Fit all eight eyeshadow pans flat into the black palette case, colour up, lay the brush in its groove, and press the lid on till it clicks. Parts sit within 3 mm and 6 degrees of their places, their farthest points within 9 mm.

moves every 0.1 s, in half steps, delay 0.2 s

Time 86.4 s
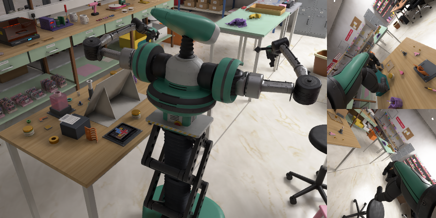C532 R642670631520594527499472596024t516520606i517574608m506543574r490540566l478539560e642649514 L479669708502594534439528426024t516480607i516426607m506457574r490460566l479461559e406644612

hold
hold
hold
hold
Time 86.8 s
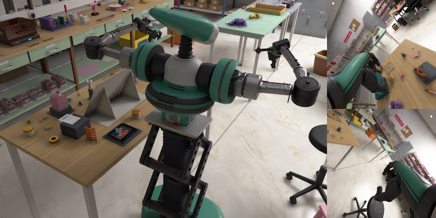C532 R643670628520594527502472596024t516520606i517574608m506543574r490540566l478539560e639649510 L482669709502594534437528427024t516480607i516426607m506457574r490460566l479461559e406644616

hold
L493496500500496500500t501495500i501505501
L483496501497492501500
L459510503496482500500t501497500i500502500
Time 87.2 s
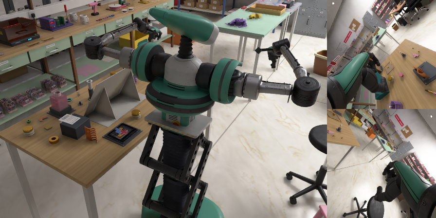C532 R643670628520594527502472596024t516520606i517574608m506543574r490540566l478539560e639649510 L481669709502594534438528427023t516480607i516426607m506457574r490460566l479461559e407644616

L431528506497470498500t500498499i500502499m500500499
L403552508499458495500t500501500m501500500
L384570508501450494500m501500500
L375584507504448493500t500498499i501505499m500500499r500500499l500499499e490490446
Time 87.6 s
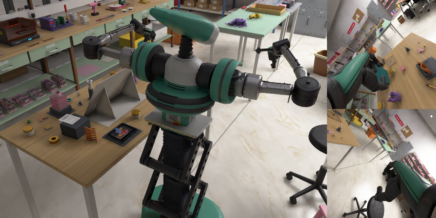C532 R643670628520594527502472596024t516520606i517574608m506543574r490540566l478539560e639649510 L470673710498595532451527417016t517475606i517431607m506457574r490460566l479461559e405642611

L375588507505448491500t500499500i500501500m499500500r499500500l500499500e492506458
L376590510505446491500t500499500i500499501r500500501l500500501e494516475
L376588510502444492500m500500501r500500501e497520494
L375588512493444491500e498520508
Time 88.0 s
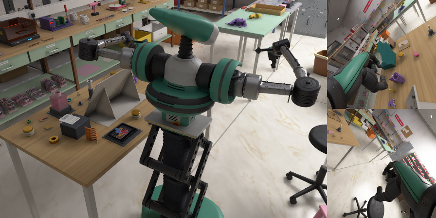C532 R643670628520594527502472596024t516520606i517574608m506543574r490540566l478539560e639649510 L444691711492595532487531406014t517475606i517433607m506457574r490460565l478460559e403640600

L374588514487446490500
L375588515480446486500
L381590513473448482500
L402588512472458481500
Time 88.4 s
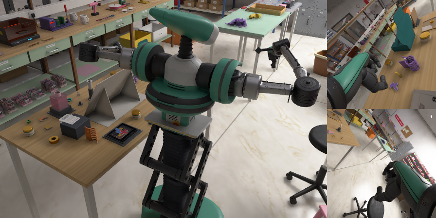C532 R643670628520594527502472596024t516520606i517574608m506543574r490540566l478539560e639649510 L417710713489597522527525407015t517474606i517432608m506457574r490460566l478461560e403644601

L428588511475468483500
L458588508484480488500
L482586503
L497578501498498499500
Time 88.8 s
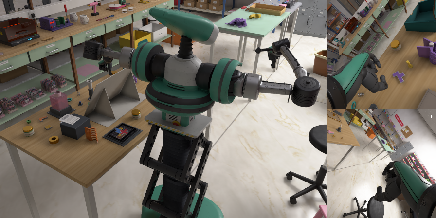C532 R643670628520594527502472596024t516520606i517574608m506543574r490540566l478539560e639649510 L398729715499600502555502416015t517474606i517432608m506457574r490460566l478461560e405647613

L500568500
L502550501
L502530501
L500514500
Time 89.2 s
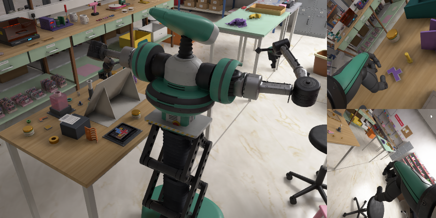C532 R643670628520594527502472596024t516520606i517574608m506543574r490540566l478539560e639649510 L397745715501600500556500417015t517474606i517432608m506457574r490460566l478461560e409651622

L500506500
hold
hold
hold
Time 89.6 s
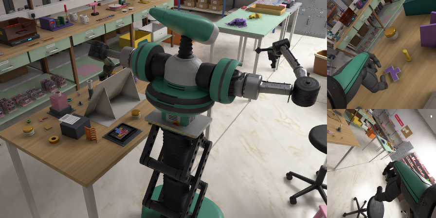C532 R643670628520594527502472596024t516520606i517574608m506543574r490540566l478539560e639649510 L397749715500600500556500417015t517474606i517432608m506457574r490460566l478461560e410652624

L501504503
L503508506500502500500
L504516509
L503524511500502500500
L500528507
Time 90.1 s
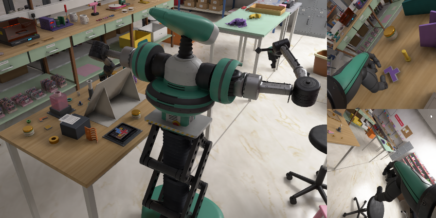C532 R643670628520594527502472596024t516520606i517574608m506543574r490540566l478539560e639649510 L397750716500600500555500417015t517474606i517432608m506457574r490460566l478461560e410653625

L501526503
L500520500
L500512500
hold
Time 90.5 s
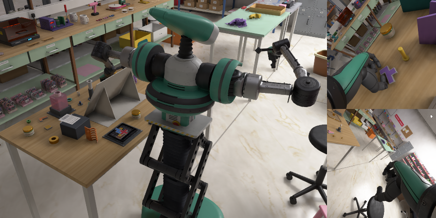C532 R643670628520594527502472596024t516520606i517574608m506543574r490540566l478539560e639649510 L398756717500600500555500416015t517474606i517432608m506457574r490460566l478461560e412655629

L501504498
hold
Li499499501
hold
